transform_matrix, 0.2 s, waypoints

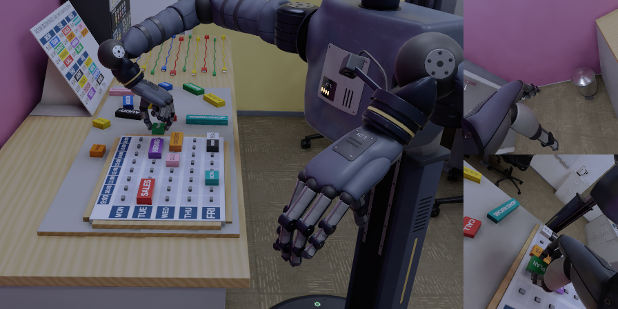R 343 -434 70, 0 0 -100, -89 46 0, 16, tips 15 25 124, 15 67 125, 6 45 63, -10 43 56, -22 42 51. L 440 360 276, 0 0 -100, -100 0 0, 96, tips 15 12 123, 21 -106 124, 4 -106 125, -13 -107 122, -28 -104 102. Base. Camera 790 743 638, -44 -77 -46, -88 48 3
right matrix: -0.462 -0.887 -0.002 0.343 -0.887 0.462 0.000 -0.434 0.001 0.002 -1.000 0.070; gripper: 0.016; thumb: 0.015 0.025 0.124; index: 0.015 0.067 0.125; middle: 0.006 0.045 0.063; ring: -0.010 0.043 0.056; little: -0.022 0.042 0.051
left matrix: 0.000 -1.000 -0.002 0.440 -1.000 0.000 -0.001 0.360 0.001 0.002 -1.000 0.276; gripper: 0.096; thumb: 0.015 0.012 0.123; index: 0.021 -0.106 0.124; middle: 0.004 -0.106 0.125; ring: -0.013 -0.107 0.122; little: -0.028 -0.104 0.102
base: 0.000 0.000 0.000

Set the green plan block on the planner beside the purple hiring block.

right matrix: -0.454 -0.891 -0.003 0.343 -0.891 0.454 0.000 -0.434 0.001 0.003 -1.000 0.060; gripper: 0.001; thumb: 0.016 0.039 0.120; index: 0.017 0.053 0.121; ring: -0.011 0.042 0.057; little: -0.021 0.042 0.051
left matrix: 0.001 -1.000 -0.001 0.440 -1.000 -0.001 -0.001 0.360 0.001 0.001 -1.000 0.276
